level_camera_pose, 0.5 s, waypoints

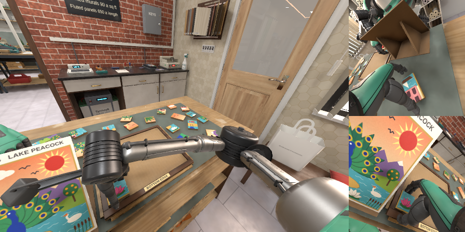R -146 363 171, 9 98 -15, -51 18 84, 66, tips 15 6 124, 23 87 125, 6 88 125, -10 39 62, -22 40 56. L -474 360 226, -1 100 -1, -94 0 34, 96, tips 15 11 123, 24 -104 124, 6 -105 125, -10 -40 66, -21 -39 60. Base. Camera 406, 4 52 85, 100 -7 0
R463591293509598485449518584066t500500500i500500500m500500500r500500500l500500500 L382590307499600499406500534096t500500500i500500500m500500500r500500500l500500500 B500500500

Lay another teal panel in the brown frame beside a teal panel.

R464591291509598484449518584067m500499500r500501504l501500503 L381590306t500499501i500501500m500501500r500500499
